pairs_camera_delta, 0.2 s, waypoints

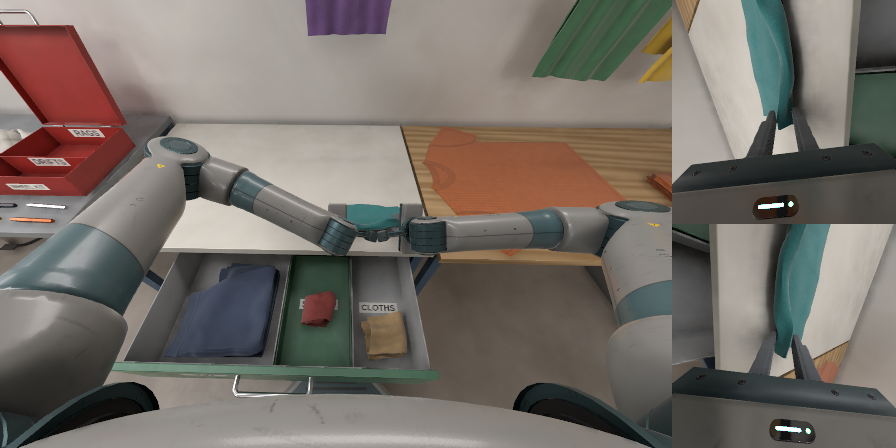R 195 -5 745, 0 -11 99, 0 -99 -11, 29. L 4 -5 746, 0 -12 99, 0 99 12, 29. Base. Head 0 51. Camera 794, 0 -62 -78

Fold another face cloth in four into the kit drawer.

R: position x=+0 y=+2 z=-7 rotation rx=-2.1 ry=+0.3 rz=-0.3 grip=+5 | L: position x=+0 y=+2 z=-7 rotation rx=-2.6 ry=+0.0 rz=+0.0 grip=+5 | base forward=+0 left=+0 turn_left=+0.0
